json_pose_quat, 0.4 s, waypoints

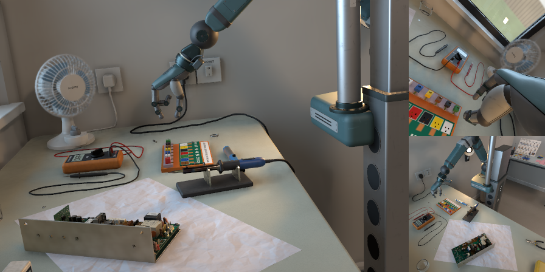R 220 574 105, 2 1 -100, 28 96 2, 17, tips 16 23 125, 16 66 126, 6 44 75. Base. Camera -1140 653 417, 95 -12 -27, -15 -98 -9
{"arm": {"position": [0.220, 0.574, 0.105], "rotation": [0.007, 0.140, 0.990, 0.008], "gripper": 0.017, "thumb": [0.016, 0.023, 0.125], "index": [0.016, 0.066, 0.126], "middle": [0.006, 0.044, 0.075]}, "base": [0.000, 0.000, 0.000]}

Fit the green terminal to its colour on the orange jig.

{"arm": {"position": [0.218, 0.577, 0.059], "rotation": [0.007, 0.140, 0.990, 0.010], "gripper": 0.000, "thumb": [0.016, 0.032, 0.122], "index": [0.016, 0.059, 0.123], "middle": [0.006, 0.044, 0.073]}}
